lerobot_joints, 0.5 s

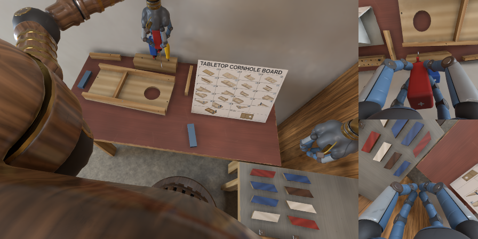R joints 69 106 -122 129 83 -56 44, 489 -372 208, -1 0 -100, 97 24 -1, 12, tips 0 -16 179, 16 0 179, 0 16 179, -16 0 179. L joints 59 79 -87 90 77 -92 -5, 731 425 271, 3 2 -100, -81 58 -1, 48, tips 0 32 178, 28 -5 176, -7 -35 178, -39 4 178. Torso joints 453. Base. Camera 95 26 877, 41 18 -90, 41 -91 0
{"right_j1.pos": 68.9, "right_j2.pos": 105.6, "right_j3.pos": -121.7, "right_j4.pos": 128.7, "right_j5.pos": 82.7, "right_j6.pos": -55.8, "right_j7.pos": 43.8, "right_grip.pos": 6, "right_thumb_x.pos": 0.0, "right_thumb_y.pos": -15.8, "right_thumb_z.pos": 179.1, "right_index_x.pos": 15.7, "right_index_y.pos": 0.1, "right_index_z.pos": 179.0, "right_middle_x.pos": -0.4, "right_middle_y.pos": 15.8, "right_middle_z.pos": 179.1, "right_ring_x.pos": -15.8, "right_ring_y.pos": -0.3, "right_ring_z.pos": 179.0, "left_j1.pos": 58.9, "left_j2.pos": 78.6, "left_j3.pos": -87.1, "left_j4.pos": 90.2, "left_j5.pos": 76.7, "left_j6.pos": -91.9, "left_j7.pos": -4.8, "left_grip.pos": 24, "left_thumb_x.pos": 0.0, "left_thumb_y.pos": 32.1, "left_thumb_z.pos": 177.7, "left_index_x.pos": 28.3, "left_index_y.pos": -4.6, "left_index_z.pos": 176.5, "left_middle_x.pos": -7.2, "left_middle_y.pos": -35.2, "left_middle_z.pos": 177.8, "left_ring_x.pos": -39.0, "left_ring_y.pos": 3.8, "left_ring_z.pos": 178.5, "t1.pos": 453.0, "forward.pos": 0.0, "left.pos": 0.0, "turn_left.pos": 0.0}

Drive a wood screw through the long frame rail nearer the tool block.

{"right_j1.pos": 68.9, "right_j2.pos": 105.6, "right_j3.pos": -121.7, "right_j4.pos": 128.7, "right_j5.pos": 82.8, "right_j6.pos": -55.8, "right_j7.pos": 43.8, "right_grip.pos": 6, "right_thumb_x.pos": 0.0, "right_thumb_y.pos": -15.9, "right_thumb_z.pos": 179.2, "right_index_x.pos": 15.2, "right_index_y.pos": 0.2, "right_index_z.pos": 179.0, "right_middle_x.pos": -0.4, "right_middle_y.pos": 15.9, "right_middle_z.pos": 179.0, "right_ring_x.pos": -15.9, "right_ring_y.pos": -0.2, "right_ring_z.pos": 179.0, "left_j1.pos": 69.4, "left_j2.pos": 78.5, "left_j3.pos": -87.2, "left_j4.pos": 90.9, "left_j5.pos": 76.4, "left_j6.pos": -92.1, "left_j7.pos": -6.3, "left_grip.pos": 17, "left_thumb_x.pos": 3.0, "left_thumb_y.pos": 6.1, "left_thumb_z.pos": 163.7, "left_index_x.pos": -5.2, "left_index_y.pos": -3.0, "left_index_z.pos": 155.5, "left_middle_x.pos": -4.2, "left_middle_y.pos": -0.2, "left_middle_z.pos": 159.7, "left_ring_x.pos": 2.5, "left_ring_y.pos": 4.3, "left_ring_z.pos": 153.4, "t1.pos": 452.9, "forward.pos": 0.0, "left.pos": -0.1, "turn_left.pos": 0.0}
